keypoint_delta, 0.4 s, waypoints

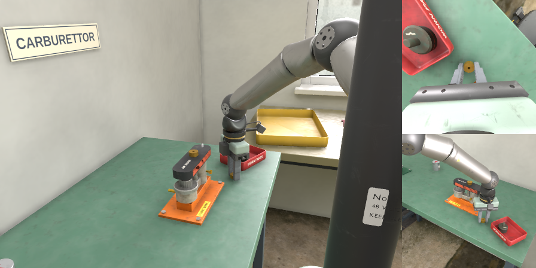R 90 466 846, 0 100 0, 34 0 -94, 25. Camera 482, -1 36 93, 100 3 0

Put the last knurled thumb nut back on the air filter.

R498462498502500476497501529
